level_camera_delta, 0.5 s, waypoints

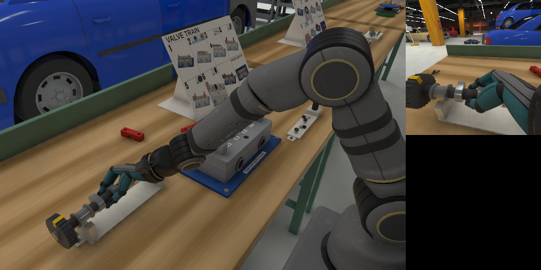R -197 485 458, -52 70 -49, -69 0 73, 2, tips 10 30 104, 21 46 106, 3 42 103. Base. Camera 1388, 2 56 83, 100 -3 0

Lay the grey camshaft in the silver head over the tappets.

R517418513499500501498t508511496i496490496m501499499
